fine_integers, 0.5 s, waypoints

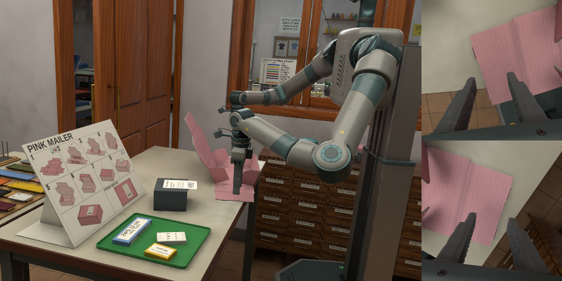R 508 -275 50, -1 10 -99, 14 -98 -10, 51. L 506 248 50, -2 -11 -99, -13 -98 11, 51. Base. Camera 566 1508 535, 4 -97 -24, -100 -5 6
50842,-27518,5005,-30310,-2218,88,5073,50559,24840,5044,30265,-2061,-123,5072,0,0,0

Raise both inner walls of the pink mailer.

50977,-27289,1232,-30329,-2076,78,5073,51056,24265,1327,30356,-2062,-126,5072,0,3,1
